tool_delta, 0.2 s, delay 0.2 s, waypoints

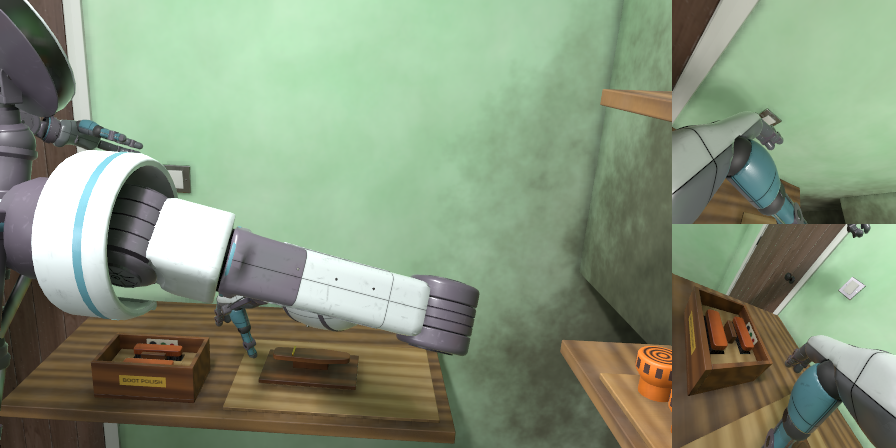R -220 676 1277, 1 98 22, -62 -17 77, 119, tips 22 -15 151, 30 131 153, 6 132 153. L -530 253 1499, 98 20 -2, 5 -34 -94, 119, tips 21 14 152, 30 -130 154, 6 -130 154. Camera 811, 1 29 96, 100 -3 0

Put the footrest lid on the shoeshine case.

R432466513505504535499t500500500i500500500m500501500 L500501500500500500500
